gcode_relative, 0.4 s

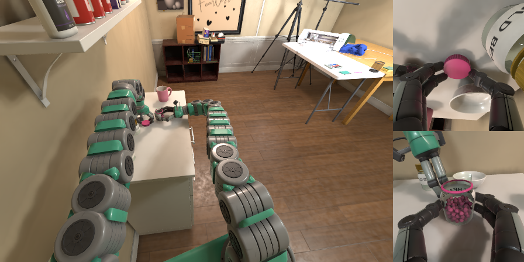R 889 -100 32, 24 95 -17, 97 -25 0, 53, tips 0 -36 145, 12 34 146, -12 35 146. L 877 5 20, 26 -3 -97, 12 99 0, 41, tips 0 27 144, 12 -33 146, -12 -28 146. Camera 28 -28 677, 68 -25 -68, -34 -94 0

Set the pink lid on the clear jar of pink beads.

T1 G91 G1 X-5.2 Y-2.3 Z3.9 A0.0 B0.0 C0.0 S37.1
T1 M100 (thumb) 0.0 11.5 -7.6
T1 M100 (index) 0.0 -11.2 -4.4
T1 M100 (middle) 0.0 -10.6 -4.5
T2 G91 G1 X0.1 Y0.7 Z16.1 A0.0 B0.0 C0.0 S26.2
T2 M100 (thumb) 0.0 7.6 3.2
T2 M100 (index) 0.0 -5.1 1.1
T2 M100 (middle) 0.0 -6.1 2.1
